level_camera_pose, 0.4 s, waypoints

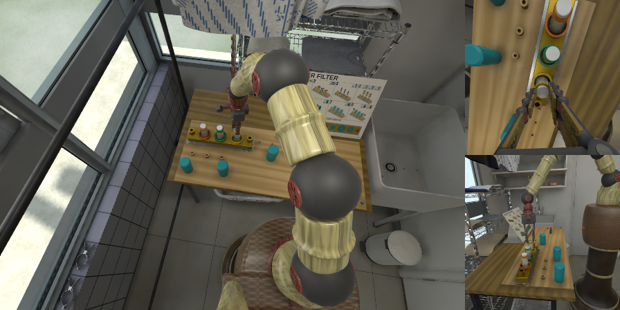R 24 923 601, 0 100 0, -13 0 99, 27. Base. Camera 1070, 0 90 44, 100 0 0
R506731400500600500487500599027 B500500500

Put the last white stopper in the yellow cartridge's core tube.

R506733400500600500488500599001
